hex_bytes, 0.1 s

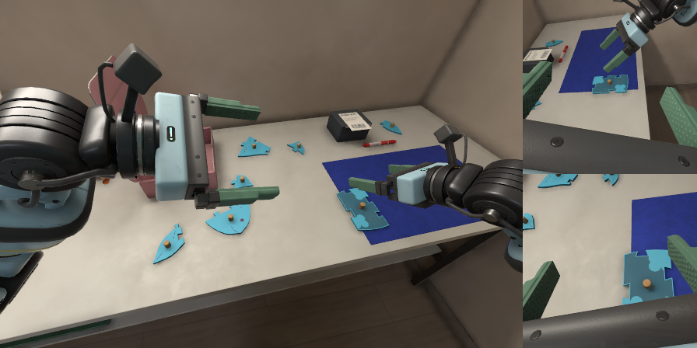R 257 348 333, -35 59 72, 91 6 40, 110. L -4 180 219, 90 30 31, 19 37 -91, 110. Base. Head 0 46. Camera 510, 0 72 70, 100 0 0

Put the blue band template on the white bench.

7DA83E81779E7DA81E000800800800800800800000800800800800800
